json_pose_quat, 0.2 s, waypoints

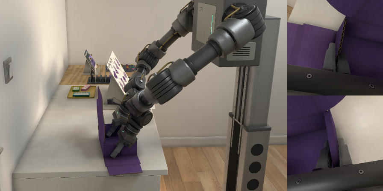R 534 -123 26, 59 0 -81, 4 -100 3, 14. L 533 85 18, 57 2 -82, 3 -100 0, 2. Base. Camera 680 1499 745, -18 -93 -31, -98 18 1
{"right": {"position": [0.534, -0.123, 0.026], "rotation": [0.008, 0.951, 0.022, 0.309], "gripper": 0.014}, "left": {"position": [0.533, 0.085, 0.018], "rotation": [0.004, -0.955, -0.013, -0.297], "gripper": 0.002}, "base": [0.000, 0.000, 0.000]}

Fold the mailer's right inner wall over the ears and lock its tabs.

{"right": {"position": [0.536, -0.123, 0.027], "rotation": [0.010, 0.948, 0.022, 0.317]}, "left": {"position": [0.535, 0.085, 0.014], "rotation": [0.002, -0.956, -0.012, -0.294], "gripper": 0.000}}
